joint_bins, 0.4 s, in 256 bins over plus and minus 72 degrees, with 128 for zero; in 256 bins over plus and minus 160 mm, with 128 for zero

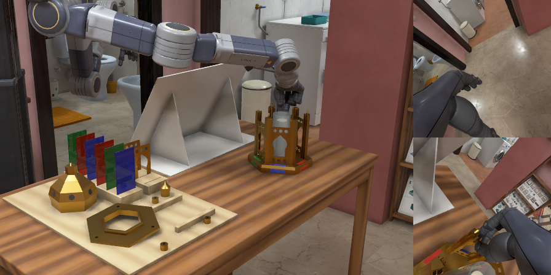R joints 19 78 -87 29 120 -60 -67, 681 -120 127, 2 9 -100, 42 90 9, 0, tips 14 40 124, 25 52 126, 5 54 125, -10 43 56, -22 42 51. L joints 79 20 -11 119 9 -101 -4, 243 549 171, 0 0 -100, -50 -86 0, 96, tips 15 12 123, 21 -106 124, 4 -106 125, -13 -107 122, -28 -104 102. Torso joints 611. Base. Camera 255 -1500 553, 14 93 -33, 99 -14 1

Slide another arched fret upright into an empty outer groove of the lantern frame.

128 128 128 128 128 128 128 29 127 120 129 128 136 129 128 134 129 128 127 131 128 128 131 128 128 128 128 128 128 128 255 128 128 128 128 128 128 128 128 128 128 128 128 128 128 128 128 128 128 128
